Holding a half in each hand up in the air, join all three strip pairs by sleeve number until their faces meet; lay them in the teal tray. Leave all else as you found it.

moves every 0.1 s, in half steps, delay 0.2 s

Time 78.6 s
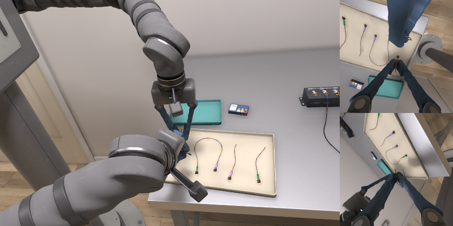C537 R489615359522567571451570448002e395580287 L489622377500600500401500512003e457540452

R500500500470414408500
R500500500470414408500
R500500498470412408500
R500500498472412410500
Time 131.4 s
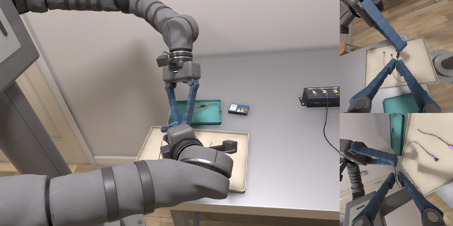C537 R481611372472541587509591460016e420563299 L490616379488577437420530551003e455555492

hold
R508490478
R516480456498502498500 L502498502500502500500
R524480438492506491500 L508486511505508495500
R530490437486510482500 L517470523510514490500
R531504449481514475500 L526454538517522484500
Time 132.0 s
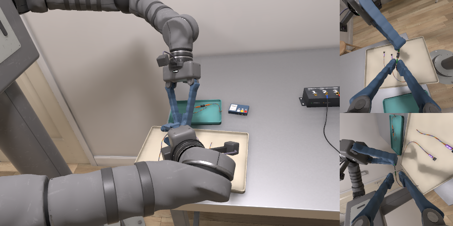C537 R482610369473541587509591460016e420562298 L490616379488577437420530552003e455555492

R529516462476518470500 L534448548520528480500
R527524472473520469500 L541454555524532479500
R526526477473520467500 L545468562524532477500
R527528480475520466500 L550486570524532477500
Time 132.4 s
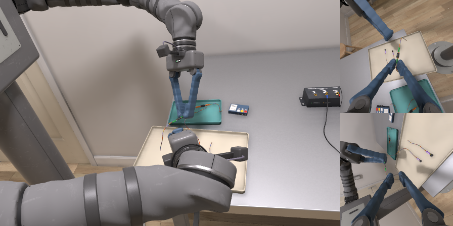C537 R487610360484552584516585450016e416558292 L494610385488582444428532562003e457548491

R525528481475520466500 L554500575524532477500
R523524481475520468500 L556508579526532477500
R519518484478516472500 L558512576526534477500
R512512489486512482500 L558514578526534477500
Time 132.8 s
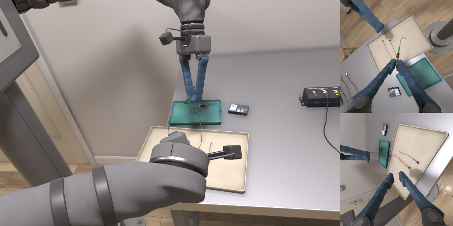C537 R491615357505565576525572436016e409558285 L502606396490590457446531578003e458538490

R507508495494506491500 L560516578524532477500
R504504497 L560514578524532477500
L558514576524532477500
L555512573524530477500
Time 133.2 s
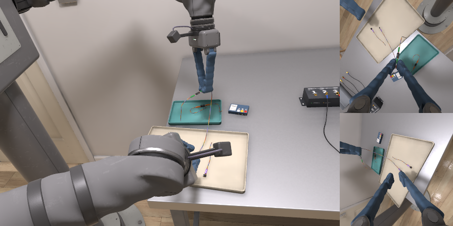C537 R494617355519571568528563427016e404557281 L512608409496596472466525591003e459533488

L547512564520526480500
L533508542514518487500
L517504523
L505500507504502497500
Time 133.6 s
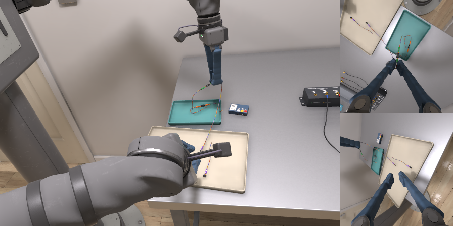C537 R494617355519571568528563427016e404558281 L521611421504599484486516598003e459531488

hold
L500500500
hold
hold
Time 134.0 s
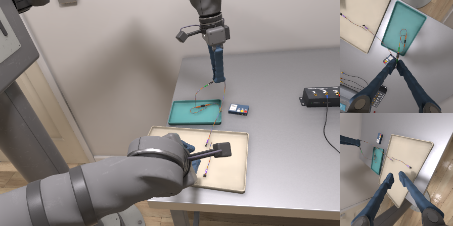C537 R494617355519571568528563427016e404558281 L523611424507599488490513599003e459530488

hold
hold
hold
L493524495
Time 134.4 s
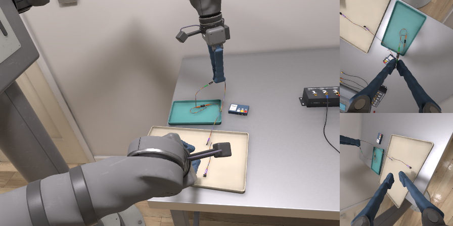C537 R494617355519571568528563427016e404558281 L523611424507599488490513599003e459530488

L484544491
L467554476
L454548464
L440540457498502502500
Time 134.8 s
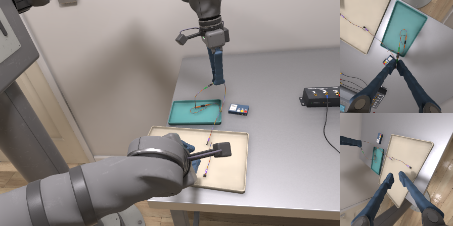C537 R494617355519571568528563427016e404558281 L522614423507599488490513599003e459532488

L437534458497500507500
L434536466497500515500
L434540474496500521500
L440544487497500525500
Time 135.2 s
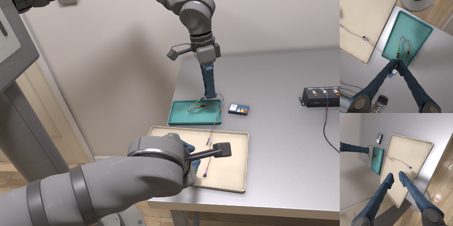C537 R494617355519571568528563427016e404558281 L513622417506599487490513599003e459535488

L448544496496500523500
L460544506498500519500
L469542510497500515500
L480530510498500511500
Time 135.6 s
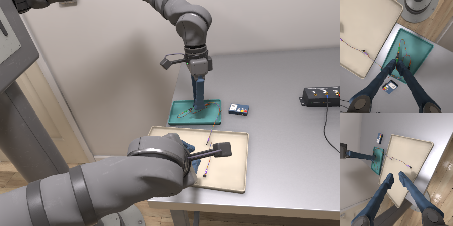C537 R494617355519571568528563427016e404558281 L503629414493599485488514598003e459540487

L491516506
hold
hold
hold
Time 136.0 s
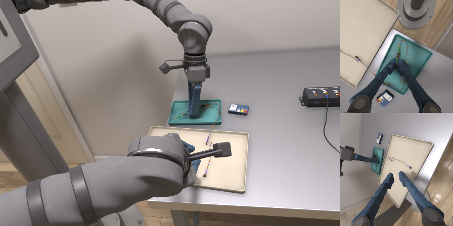C537 R494617355519571568528563427016e404558281 L499634415487598484487514598003e458544488

hold
L500500500500500500510
L500500500500500500507
hold
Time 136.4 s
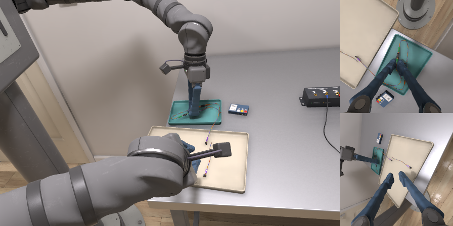C537 R494617355519571568528563427016e404558281 L499634415486598484487514598003e458544487

hold
hold
hold
L500488500500500500519
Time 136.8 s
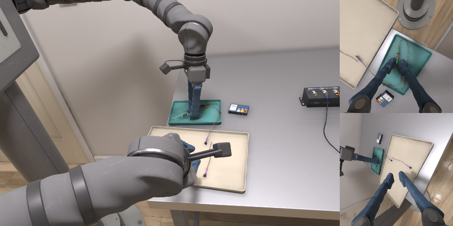C537 R494617355519571568528563427016e404558281 L499634415486598484487514598013e458544487

L500468502
L503446504
L503432505
L505440503
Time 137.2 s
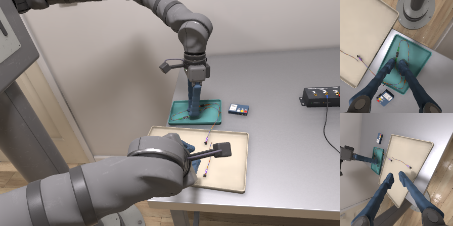C537 R494617355519571568528563427016e404558281 L499631415487598484487514598015e458541488

L502462502
hold
hold
hold
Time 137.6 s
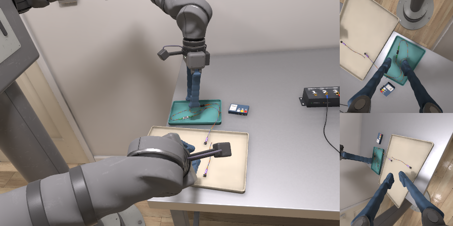C537 R494617355519571568528563427016e404558281 L500623416487598484487514598032e459537490

hold
hold
hold
hold
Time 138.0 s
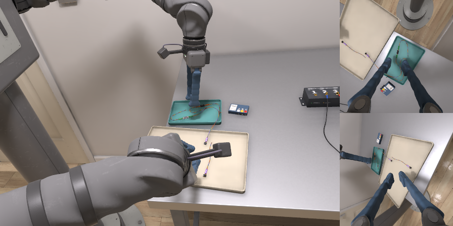C537 R494617355519571568528563427016e404558281 L500622416486598484487514598032e459537490

hold
hold
hold
R502502500500500500484 L501500484497490505484
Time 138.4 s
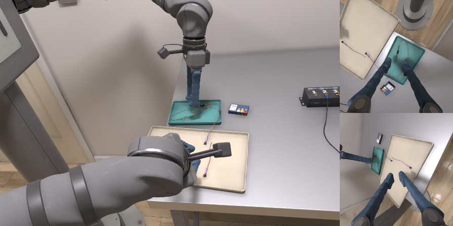C537 R494617355519571568528563427016e404558281 L500622416486598484487514598032e459537490

R502506502500498500500 L504500467494480511500
R504508501 L506500450491470516500
R504510501 L507500442490464520500
R504512501500498500500 L508498437488462521500
